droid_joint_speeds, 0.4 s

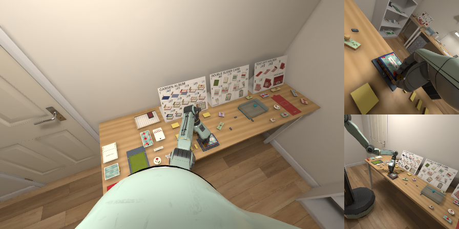R joints 23 29 59 -34 -107 117, 516 -312 59, -1 -2 -100, -81 -58 2, 17, tips 18 37 149, 31 73 150, 8 73 149, -13 51 67. Torso joints 754. Base. Head -10 52. Camera 105 -13 928, 61 -11 -79, -17 -98 0

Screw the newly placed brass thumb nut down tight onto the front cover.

[0.00, 0.01, -0.03, 0.01, 0.00, 0.03, 0.83, -0.001, -0.014, 0.002, 0.002, 0.012, 0.002, 0.000, 0.010, 0.003, 0.000, 0.000, 0.000, 0.000, 0.000, 0.000, 0.000, 0.00, 0.00]
